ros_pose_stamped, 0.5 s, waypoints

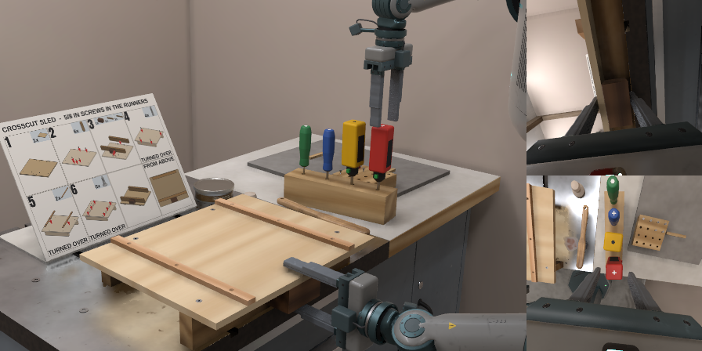R 325 -488 244, 0 0 -100, -51 -86 0, 64. L 464 -28 43, 85 -53 0, 0 0 -100, 70. Base. Camera 310 1064 624, 18 -93 -32, -98 -19 1
right_pose: {position: {x: 0.3250, y: -0.4883, z: 0.2441}, orientation: {x: 0.965, y: -0.262, z: 0.002, w: 0.001}}
right_gripper: {position: 0.0645}
left_pose: {position: {x: 0.4637, y: -0.0285, z: 0.0433}, orientation: {x: -0.344, y: 0.618, z: -0.617, w: 0.344}}
left_gripper: {position: 0.0696}
base: {forward: 0.0000, left: 0.0000, turn_left: 0.000}

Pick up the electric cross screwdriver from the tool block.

right_pose: {position: {x: 0.3258, y: -0.4881, z: 0.1340}, orientation: {x: 0.966, y: -0.259, z: 0.000, w: 0.000}}
left_pose: {position: {x: 0.4639, y: -0.0286, z: 0.0433}, orientation: {x: -0.344, y: 0.618, z: -0.617, w: 0.344}}
